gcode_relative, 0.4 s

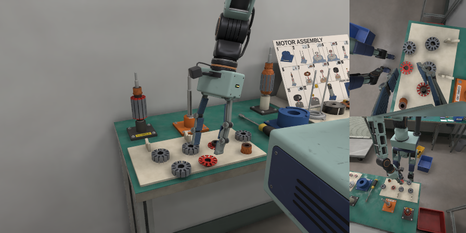R 413 110 62, -15 25 -95, 85 53 1, 62. Base. Camera -102 312 362, 90 -21 -38, -24 -97 -4

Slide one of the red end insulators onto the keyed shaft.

G91 G1 X-5.3 Y0.8 Z-0.2 A1.8 B1.2 C-2.0 S62.2
